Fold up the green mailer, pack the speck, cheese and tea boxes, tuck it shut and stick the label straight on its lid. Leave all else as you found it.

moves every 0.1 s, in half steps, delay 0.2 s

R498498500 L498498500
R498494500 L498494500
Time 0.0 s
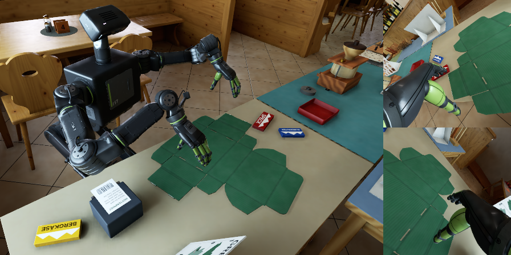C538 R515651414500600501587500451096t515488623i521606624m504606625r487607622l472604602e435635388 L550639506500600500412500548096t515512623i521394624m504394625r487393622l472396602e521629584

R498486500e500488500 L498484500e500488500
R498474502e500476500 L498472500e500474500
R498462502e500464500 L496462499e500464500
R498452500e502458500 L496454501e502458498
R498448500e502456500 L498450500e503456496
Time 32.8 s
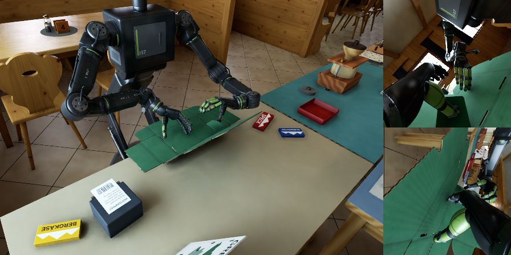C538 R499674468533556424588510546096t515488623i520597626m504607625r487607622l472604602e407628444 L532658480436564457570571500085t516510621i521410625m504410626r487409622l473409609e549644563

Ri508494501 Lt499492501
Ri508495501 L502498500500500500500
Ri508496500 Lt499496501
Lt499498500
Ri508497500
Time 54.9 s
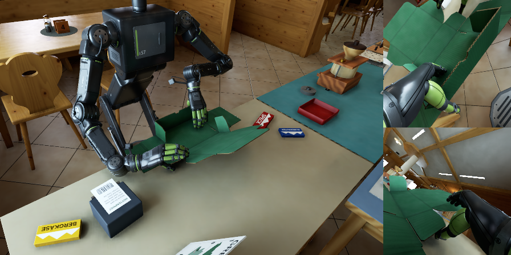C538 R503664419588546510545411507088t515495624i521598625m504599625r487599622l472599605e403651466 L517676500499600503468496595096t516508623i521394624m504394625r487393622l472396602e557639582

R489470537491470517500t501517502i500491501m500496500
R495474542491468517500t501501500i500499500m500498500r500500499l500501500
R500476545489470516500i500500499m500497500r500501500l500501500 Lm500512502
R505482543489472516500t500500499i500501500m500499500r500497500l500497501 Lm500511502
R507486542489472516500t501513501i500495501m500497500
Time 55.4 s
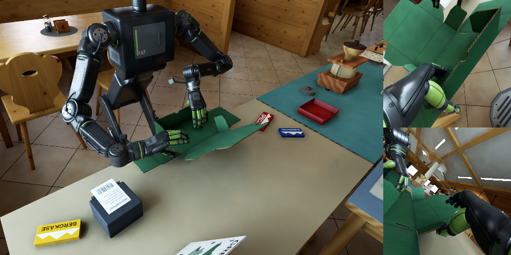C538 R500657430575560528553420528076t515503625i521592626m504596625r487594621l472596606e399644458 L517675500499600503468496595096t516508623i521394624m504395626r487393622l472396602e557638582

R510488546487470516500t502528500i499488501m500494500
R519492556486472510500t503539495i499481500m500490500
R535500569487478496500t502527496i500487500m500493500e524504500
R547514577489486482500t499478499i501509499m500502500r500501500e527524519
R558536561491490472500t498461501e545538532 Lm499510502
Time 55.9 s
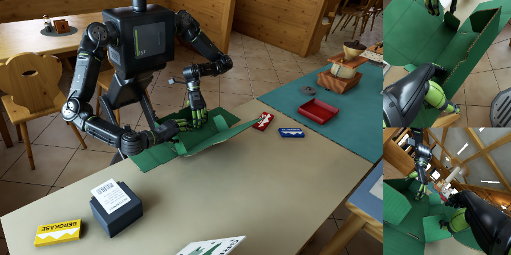C538 R502655442559572537553431550048t516523625i520581626m504589625r488590622l473592608e403639452 L517675500499600503468496595096t516508623i521394624m504395626r487393622l472396602e557638582

R559554535493492472500t499459499 Lm499510501
R540538515497496483500t500474496
R515512505499500494500
Rt499493498
Rt500498499
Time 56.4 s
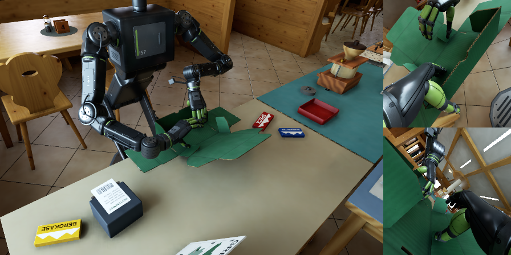C538 R516663455569562537534427559083t515492623i521590625m504591625r487591622l473592608e415646458 L517676500499600504468496595096t516508623i521394624m504394625r487393622l472396602e557639582

Rt500501500
Rt500504500
Rt501506500
R496494501500500502500t501507500 Lm500510503
R474472497502502511500t500505501
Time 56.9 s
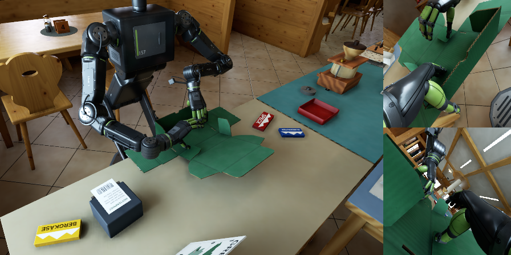C538 R516664454569562537534427559084t515492622i521590625m504591625r487591622l473592608e415646458 L517676500499600504468496595096t516508623i521394624m504394625r487393622l472396602e557639582

R453448490505504519500t500509501i500494500m500494500r500494500l500493501
R450436473506506521500t500514502i500488500m500488500r500488500l500484501 Lt499500500
R459434456507506519500t500515501i500488500m500488500r500488500 Lm499510502
R467432445507508516500t500513501i500488500m500488500r500488500l500488500
R472438448508510512500t500511500i500488500m500488500r500488500l500495500e477462472
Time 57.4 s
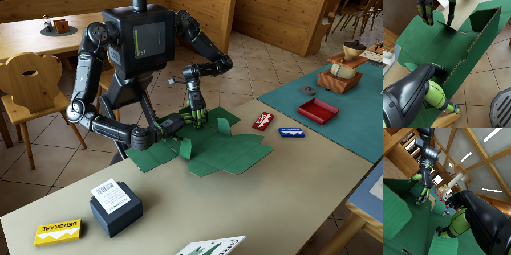C538 R506653450561570537546430555060t515507624i521582625m504583625r488583622l473580609e406642454 L517675501499600504468496595096t515508623i521394624m504394625r487393622l472396602e557639582

R485462469505508505500t500510500i500493500m500490500r500490500l500495500e485476483 Lt500499500
R495486491t500509500i500495500m500495500r500495500l500496500
Rt500502500i500497500r500498500l500497500
Rt501514497i499489498m500495499r500499500
Rt500503500i500498500m500499500
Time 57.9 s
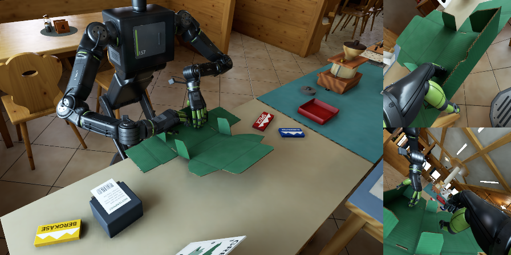C538 R501643441559572537553431549030t515524624i521569625m504569625r488569622l472570609e401634448 L517675500499600504468496595096t515508623i521394624m504394625r487393622l472396602e557639582

Rt501518496i500492498m500495499 Lm500509502
Rt499496502i500505501m500501501 Lt501500500
Rt499495501
hold
Rm500501500
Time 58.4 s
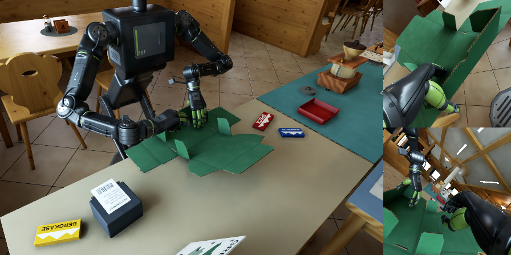C538 R501643441559572537553431549016t515533623i521563625m504565625r488568622l472570609e401634449 L517675500499600504468496595096t516508623i521394624m504394625r487393622l472396602e557639582

hold
hold
hold
hold
Lt499500500
hold
hold
hold
Lm499508502
hold
Lt500499500
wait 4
R505498495499496516500 L502514511510502504500t500499501
R508498487499492530500 L504514511510506504500
R511496484500492536500 L506514511510508504500
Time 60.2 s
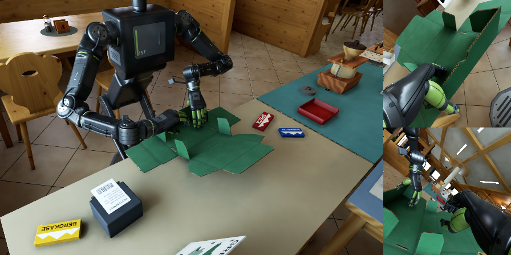C538 R501643441559572537553431549025t514527624i521567625m504567625r488568622l472570609e401634449 L517675501499600504468496595096t515508623i521394624m504394625r487393622l472396602e557639582

R509498485500494536500m500501500 L506514511510510504500t500500499m500509502
R508500487498494536500 L506514511510510504500
R508504489498492536500 L506514511510508504500
R508506491498492534500 Lt500500501
R507508493498492534500t501499500i500501500r500501500l500501500
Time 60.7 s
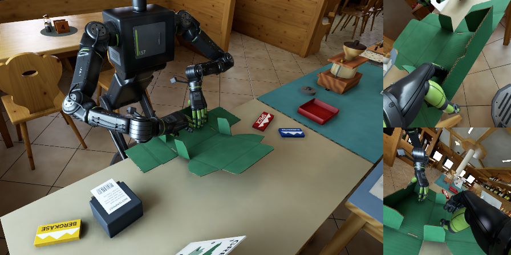C538 R503644437528587540570453554026t514527624i521567625m504568626r488568622l472570609e411625441 L518675501499600504476496597096t516507623i521394624m504393625r487393622l472396602e559636584

R507510493498492536500 Lt500499501
R507516495498492536500t500499500 Lt500499500
R507532497498494534500 Lt500500499
R504546501499494530500
R498554510499496518500
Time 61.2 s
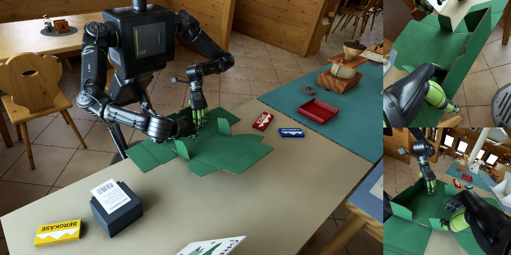C538 R503649435495591540577478560027t515526624i521568625m504568626r488569622l472571609e427616439 L518675501499600504477496597096t516507624i521394624m504393625r487393622l472396602e559636584

R495554519
R490552525e481524505
R488546524
R493528517
R499510508
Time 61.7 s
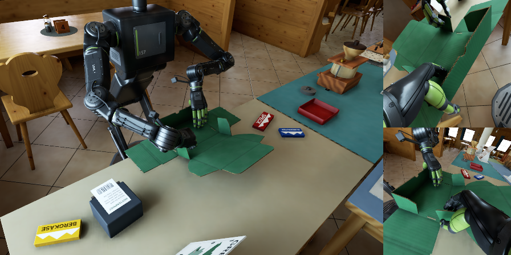C538 R502663439483590540578487562027t515526624i521568625m504568626r488569622l472571609e431619441 L518675501499600504478496597096t516508623i521394624m504393625r487393622l472396602e559636584

hold
hold
hold
Lt499500500
Lm500509503
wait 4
Rt500501500i500499500m500498500r500499500l500499500
Rt500504500i500495500m500494500r500495500l500495500 Lm499509502
hold
Rt500504500i500495500m500494500r500495500l500495500 Lt500500501
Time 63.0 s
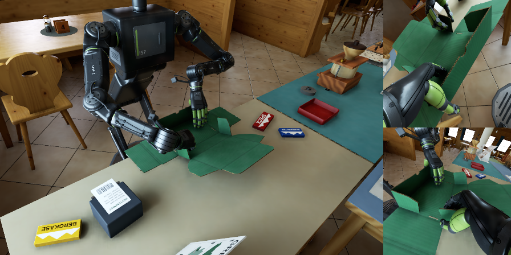C538 R501666440484590540578487562026t515526624i521568625m504567626r488568622l472570609e430621442 L518675501499600504477496597096t515508623i521394624m504393626r487393622l472396602e559636584

Rt500504500i500495500m500494500r500495500l500495500 L501516508510500502500
Ri500495500m500494500r500495500l500495500 Lm500509501
Rt500503500i500494500m500494500r500495500l500495500 Lt501499500
Rt500504501i500494500m500494500r500495500l500495500 L501514508
Rt500504501i500494500m500494500r500495500l500495500
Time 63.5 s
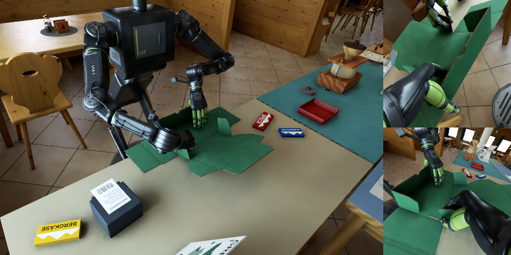C538 R501666440484590540578487562011t515532624i521559626m504557626r488560622l472562609e430621442 L518676501500600504478496597096t515509624i521394624m504394625r487393622l472396602e559636584

Rt500505500i500494500r500495500l500495500
Rt500507499r500495500l501495500
Rt501510497i500495498m500496498r500492500l501493500 Lm499509503
Rt503525490i499488494m501492496
R495498505493500495500t505537480i498481490m501488493r501494497l501497499
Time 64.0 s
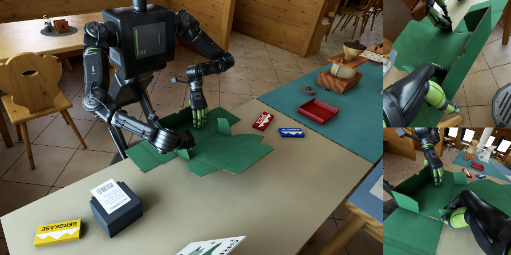C538 R501666440484590540578487562000t515537625i521552626m504552626r487553622l472554609e430621442 L518676501500600504478496597096t516508623i521394624m504394625r487393622l472396602e559636584

R488500512482500485500t506540477i498480489m501487493r502492496l501497499
R485500518474502477500t505540477i498479489m501487492r502492496l502497499 Lt499500500
R482500519472502475500t505539478r501493497
R483502517472502475500
R485504516472502475500r501493496
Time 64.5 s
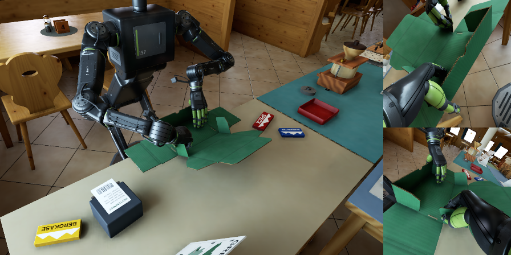C538 R500666442495596526576487564000t516539624i521551625m506551626r487550622l472551610e420623441 L518675501500600504478496597096t516508623i521394624m504394625r487393622l472396602e559636584

R485506516470502476500
R485508516469502478500
R487510516469502478500
R487512514469504478500
R487514514469504478500
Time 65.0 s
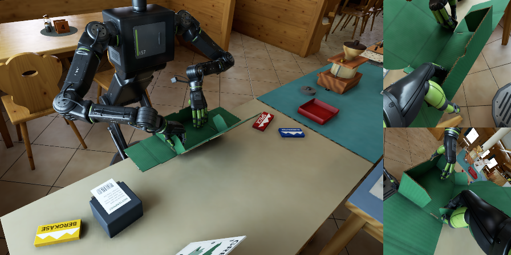C538 R497668446516599498573489567000t516539624i521551625m506551625r487550622l472551610e403626443 L518675501500600504478496597096t515508623i521394624m504394625r487393622l472396602e559636584

R490516512469504478500
R490516510469504478500 Lt501500500
R490518510469504478500
R490520508469504478500
R490520508470504476500 Lm499509502
